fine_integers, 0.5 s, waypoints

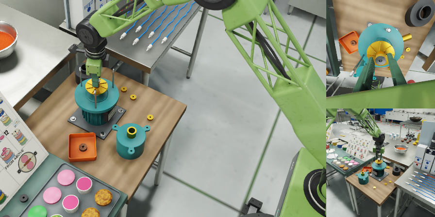R 920 2 210, 0 0 -100, 43 -90 -1, 34. Base. Camera 417 723 1190, 19 -59 -78, -88 -45 12
92033,223,20958,-30600,-6875,13,3402,0,0,0

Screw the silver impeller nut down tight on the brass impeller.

92012,231,20811,-26529,-16755,7,3402,0,-11,0
